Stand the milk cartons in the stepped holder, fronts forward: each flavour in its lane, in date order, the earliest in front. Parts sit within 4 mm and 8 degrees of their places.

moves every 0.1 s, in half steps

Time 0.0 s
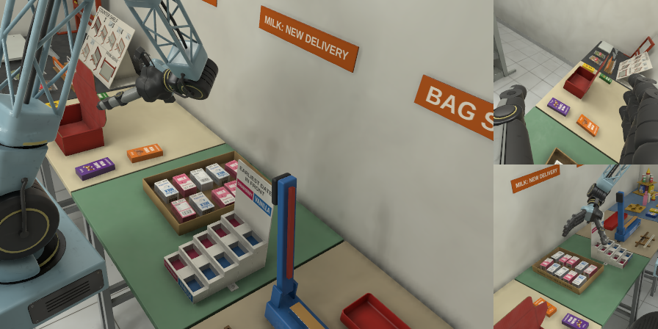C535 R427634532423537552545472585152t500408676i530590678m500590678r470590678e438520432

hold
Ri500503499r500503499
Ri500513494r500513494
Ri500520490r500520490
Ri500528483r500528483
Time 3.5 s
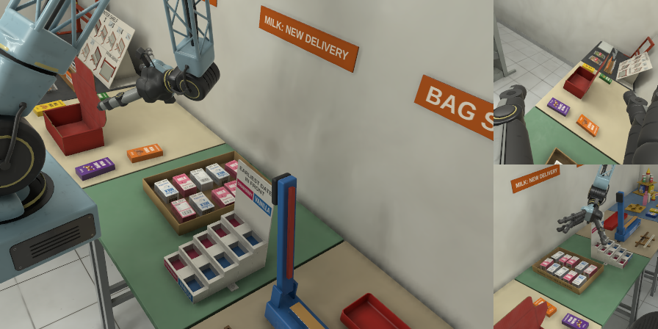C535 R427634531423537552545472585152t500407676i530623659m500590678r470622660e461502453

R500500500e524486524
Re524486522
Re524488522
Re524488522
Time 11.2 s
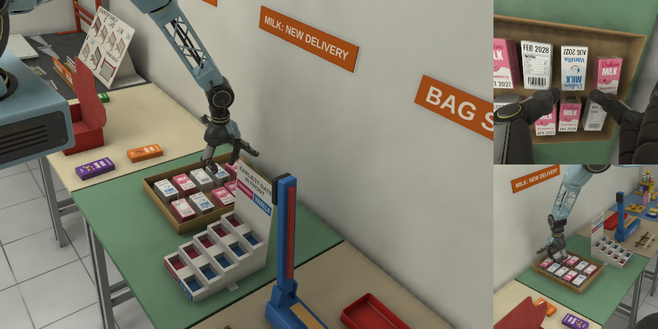C535 R498711554510599507579488561046t500464676i530622660m500533678r470618663e431547518

R498536504
R500530500500500500500r500507494
R502524500i500505496
R500522500r500503497
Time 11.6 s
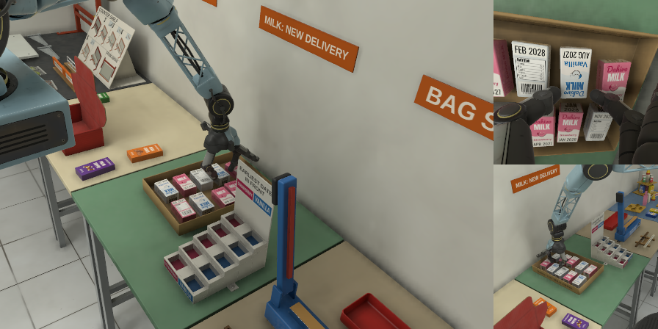C535 R498718554510599507579488561046t500464676i530624658m500533678r470623659e431554518

R498516500i500503497r500503497
R498510498
Ri500499500r500505496
hold
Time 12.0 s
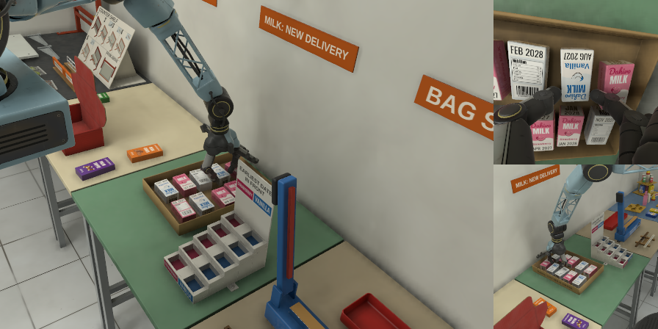C535 R498719554510599507579488561045t500465676i530624657m500533678r470623659e432556517

Rr500503497
R500502500i500501500
R500508500i500500501
R500512500i500500501
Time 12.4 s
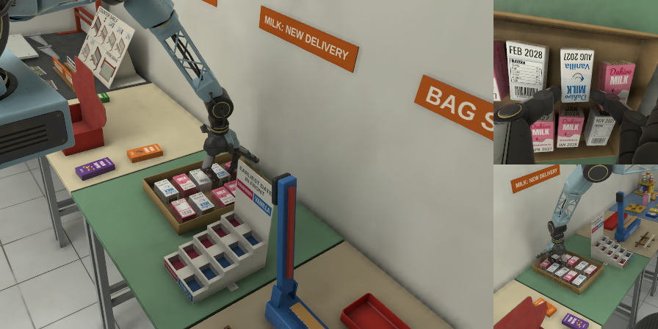C535 R498720554510599507579488561046t500465676i530625656m500534678r470625657e432556517

R500514500
R500510500
Rt500499500i500501499
hold
Rt500498501
hold
Rt500501500i500501499m500498500
Rt500504499i500499501m500494499r500495504
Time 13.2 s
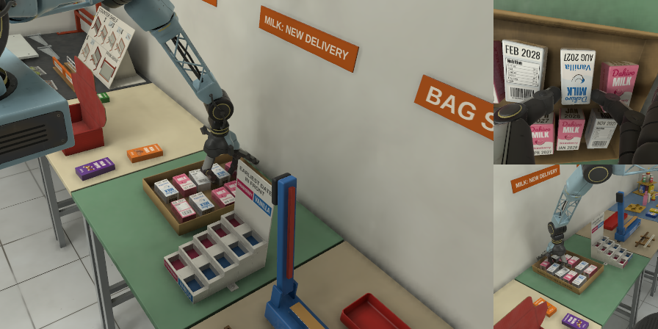C535 R498721554510599507579488561046t500465676i530623658m500534678r470625657e432558517

R500502500i500495504m500493499r500493506
R500492500t500504499i500493506r500493506
R500478500i500493506m500493499r500492506
R500454500i500493505r500492506
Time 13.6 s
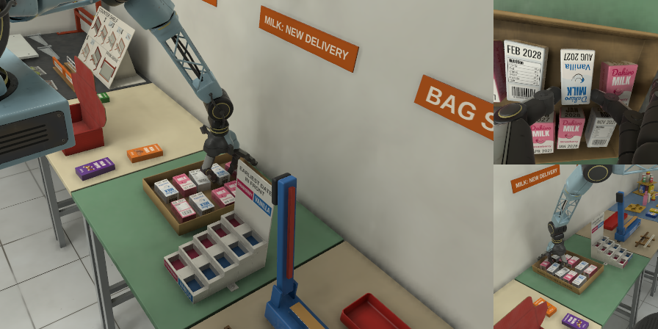C535 R498720554510599507579488561043t500466675i530617664m500532678r470617663e432556517

R502436500t500504499i500496503r500492506
R502424500i500497502r500492505e482434504
R500420498i500496503r500493504
R498422500
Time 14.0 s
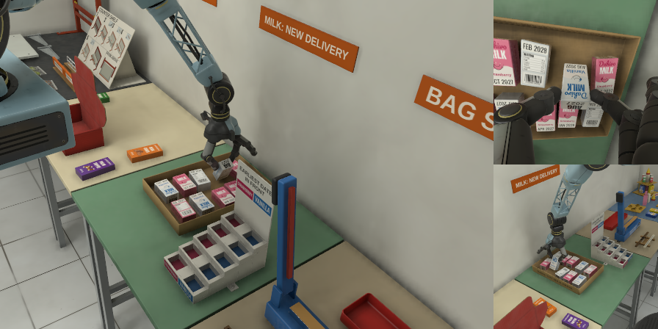C535 R498705554510599508578487561043t500466675i530612667m500532678r470607670e430542518

R500434500i500497502r500496502
R500462498i500499500r500497502
hold
Ri500499501
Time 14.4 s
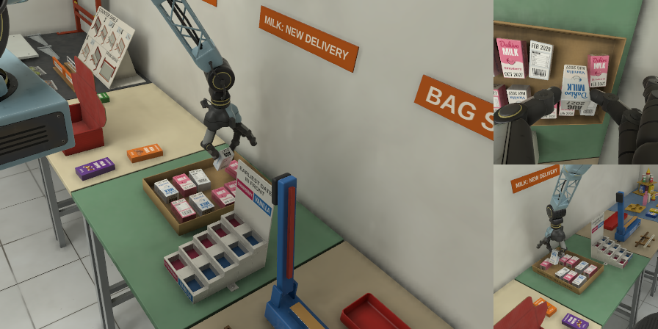C535 R498696554510599507579487561043t500466675i530608669m500532678r470603672e429535518

Ri500496502
R502496494498498500500t500506499i500497502m500492498r500499500
R500490472496488498500t500508499i500499500m500488497r500497501
R496484448492478494500t500509498i500496502m500487496r500495502
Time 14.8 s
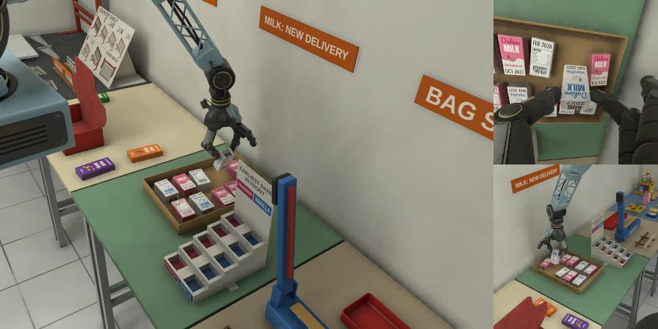C535 R498696553510599506578488562043t500466675i530606671m500532678r470602673e429533517

R494478426490470492500t500509498m500486496r500495502e500450492
R492476416488466492500i500494503r500496502e504448490
R494476412488466490500i500494503r500497502e516442484
R494476412488466490500i500495502e528438478
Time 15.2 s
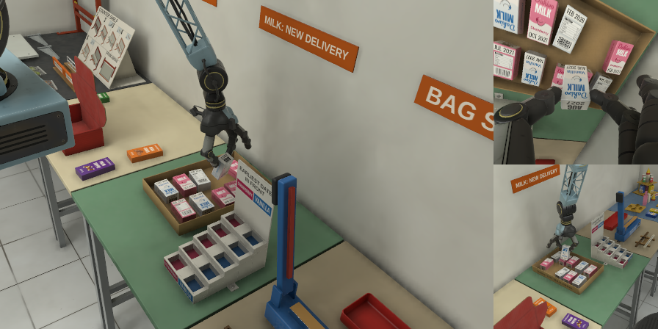C535 R497691537515599502561489579042t500467676i530601674m500531678r470597675e431522515

R492474410490464488500i500495502e544436470
R494474410490464488500e564436460
R494476408490466488500
R496478410492466488500
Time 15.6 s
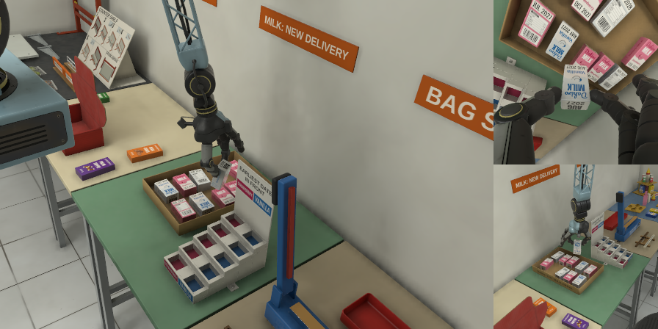C535 R495685516525597501534491594042t500467676i530595676m500531678r470595676e446507505

R494478410492464486500
R494478410494464486500
R494480410494466486500
R498482410496466486500
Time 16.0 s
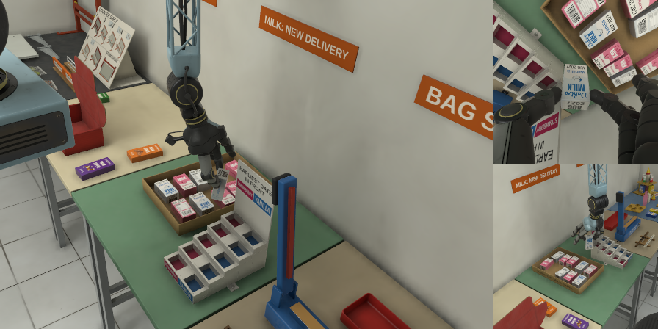C535 R494681497534594504507493599042t500467676i530595676m500531678r470595676e464500493

R498484410496464486500
R500486408498464486500
R502490408500466486500
R502492406500466484500
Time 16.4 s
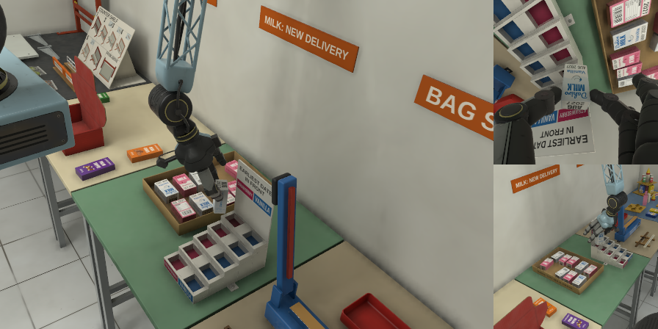C535 R494678481540591512483494598042t500467676i530595676m500531678r470595676e475501484

R502496408500464484500
R502498408502464484500e560550470
R504504408504464486500
R506508408506466486500
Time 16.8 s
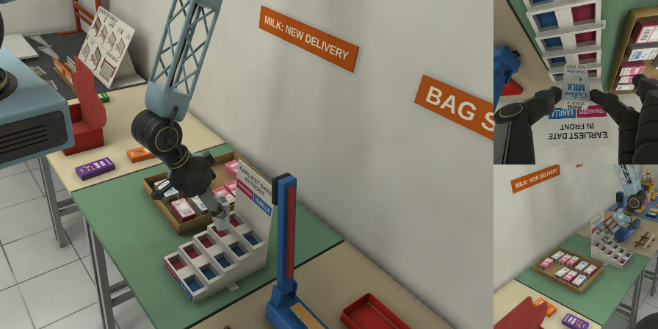C535 R494677460545585527454497589042t500467676i530595676m500531678r470595676e488511478

R504516414506468486500
R500526428504470488500
R500538450504478492500
R500540472502488494500
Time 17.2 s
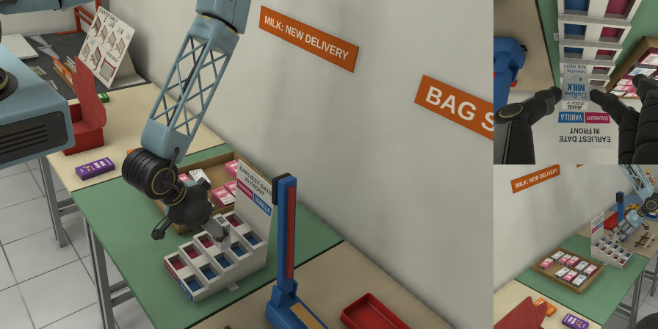C535 R494681446545581538438498578041t500467676i530595676m500531678r470595676e499530472

R500526488
R500508498500500498500
R500500500
hold
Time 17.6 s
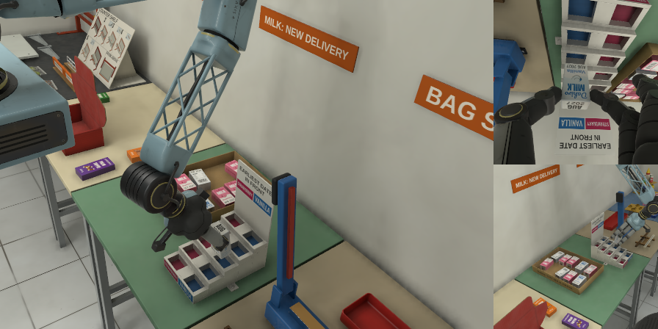C535 R494685443545580540435498576042t500467676i530595676m500531678r470595676e500535471

R502504502502500498500
R506518508506502492500
R510530510510502486500e512564492
R508536506e514562490
